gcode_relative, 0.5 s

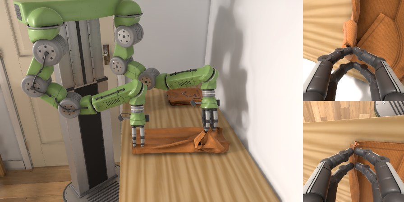R 354 27 835, 26 -20 -94, -76 56 -33, 0, tips 18 -6 147, 18 10 147, -18 9 147, -18 -7 147. L 533 315 884, 34 -25 -91, -73 54 -42, 0, tips 19 4 147, 18 -9 147, -18 -4 146, -18 5 146. Base. Camera 1112 -545 1554, -67 58 -46, 65 76 0

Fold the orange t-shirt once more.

T1 G91 G1 X-10.6 Y6.5 Z-3.4 A-2.5 B-3.4 C0.1 S0.0
T2 G91 G1 X-32.2 Y24.8 Z-19.8 A-3.3 B-4.2 C0.2 S0.0
